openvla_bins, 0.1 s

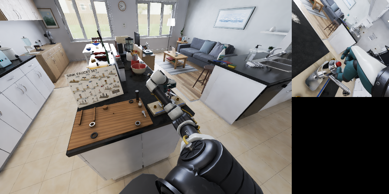R 184 -56 777, 24 71 67, 69 -61 39, 18, tips 17 24 106, 17 70 108, 6 43 74, -10 40 66, -22 39 60. Base. Head -42 38. Camera 624, 0 -78 -63

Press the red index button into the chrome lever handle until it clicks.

129 130 130 128 128 128 47 128 128 128 128 128 128 128 128 128 128 128 128 128 128 128 128 128 128 128 128
